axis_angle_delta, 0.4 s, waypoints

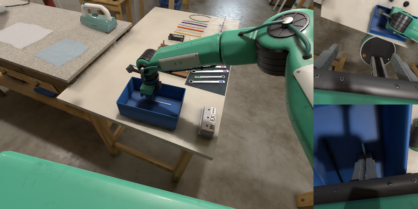R 569 148 817, 3 1 -100, 100 -7 3, 3. L 510 291 1255, 0 0 -100, 0 -100 0, 110. Camera 129 19 1358, 60 14 -79, 22 -97 0

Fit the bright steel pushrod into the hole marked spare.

right position: -0.5 -0.1 2.5; rotation: 0.14 0.85 0.52 0.3; gripper: 0.0
left position: 0.0 0.0 0.0; rotation: 0.84 -0.51 0.19 0.1
